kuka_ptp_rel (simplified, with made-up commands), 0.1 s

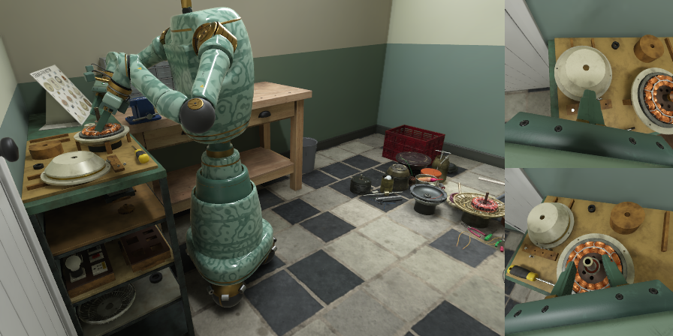R joints 66 35 -70 133 70 -104 -93, 448 -57 968, 54 32 -78, 51 -86 1, 49. L joints 48 47 -45 136 77 -113 -93, 462 177 972, 57 -16 -81, -26 -97 1, 0. Torso joints 311. Base. Camera 487 1223 1237, -42 -80 -42, -87 49 -5

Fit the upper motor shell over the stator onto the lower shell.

R: PTP_REL {A1 1.15, A2 -2.77, A3 0.23, A4 -4.29, A5 0.68, A6 0.51, A7 -1.61}
L: PTP_REL {A1 -1.02, A2 -0.64, A3 -0.26, A4 -0.89, A5 -2.20, A6 -2.05, A7 4.64}
L: GRIP(0.3)
